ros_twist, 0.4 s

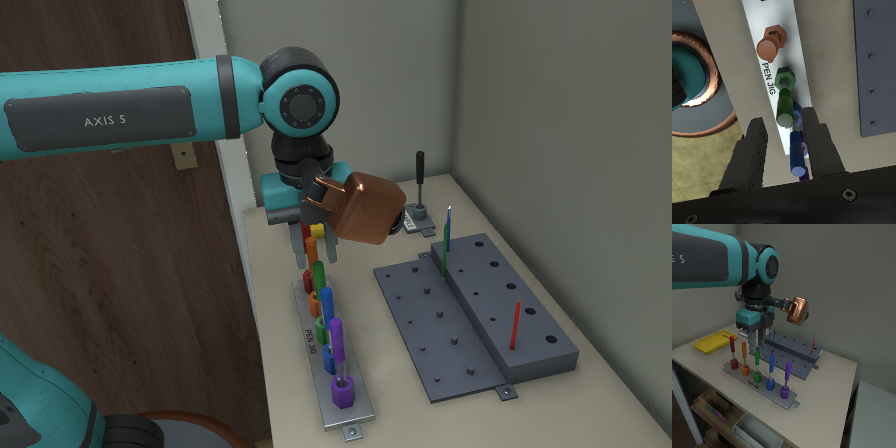R 422 0 168, 0 0 -100, 100 0 0, 30. Camera 363 -569 597, 13 82 -56, 97 -21 -8

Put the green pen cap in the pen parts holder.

twist: {linear: {x: 0.000, y: 0.000, z: -0.037}, angular: {x: 0.00, y: 0.00, z: 0.00}}
gripper: {position: 0.030}
